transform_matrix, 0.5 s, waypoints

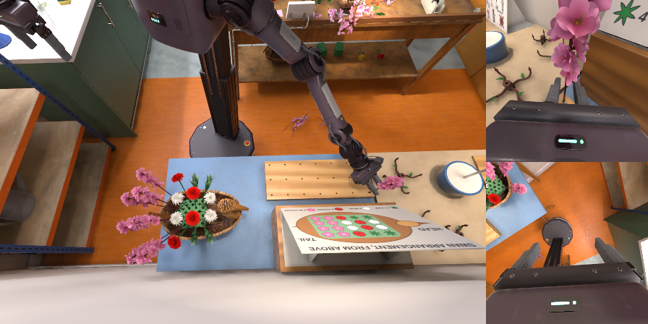R 403 -189 536, 0 -1 -100, 0 -100 1, 110. L 232 889 77, 36 81 -46, 90 -43 -6, 24. Base. Camera 659 493 960, -34 -16 -92, -39 92 -2
right matrix: 1.000 -0.001 0.000 0.403 -0.001 -1.000 -0.007 -0.189 0.000 0.007 -1.000 0.536; gripper: 0.110
left matrix: 0.244 0.902 0.356 0.232 0.394 -0.428 0.813 0.889 0.886 -0.058 -0.460 0.077; gripper: 0.024
base: 0.000 0.000 0.000

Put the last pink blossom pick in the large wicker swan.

right matrix: 1.000 -0.001 0.001 0.401 -0.001 -1.000 -0.005 -0.191 0.001 0.005 -1.000 0.537
left matrix: 0.246 0.902 0.355 0.231 0.395 -0.427 0.813 0.889 0.885 -0.060 -0.462 0.078; gripper: 0.000
